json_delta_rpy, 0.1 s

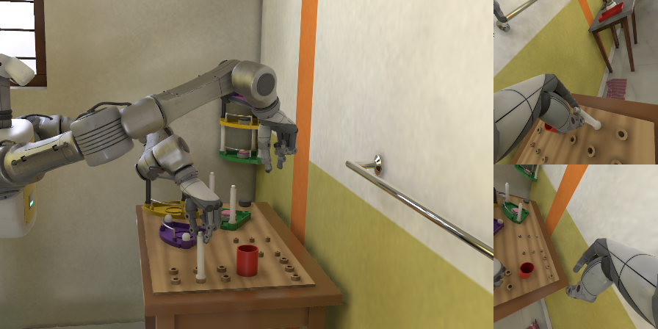R 729 -364 341, 0 0 -100, 77 64 0, 17, tips 15 27 134, 17 75 135, 7 47 80, -11 43 71. L 573 -266 131, 1 -1 -100, -71 70 -2, 3, tips 16 -36 134, 18 -64 136, 7 -47 79, -11 -43 70. Base. Camera 364 -1765 663, 20 95 -22, 98 -20 3

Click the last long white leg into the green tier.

{"right": {"grip": 0.16}, "left": {"grip": 0.00, "thumb": {"thumb_x": 0.1, "thumb_y": 1.5, "thumb_z": -0.5}, "index": {"index_x": 0.4, "index_y": -1.0, "index_z": 0.4}, "middle": {"middle_x": 0.0, "middle_y": -0.1, "middle_z": -1.7}}}
